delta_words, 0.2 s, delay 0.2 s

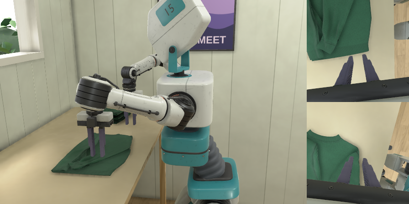R -127 482 1462, 0 100 0, 98 0 -18, 28. L -229 482 1083, 0 100 0, 98 0 -19, 28. Base. Camera 1379, -1 25 97, 100 2 0

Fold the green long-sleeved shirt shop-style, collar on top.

R left 2 down 24 away 1 ccw 2 L right 10 down 26 away 2 tipaway 0 B500500500
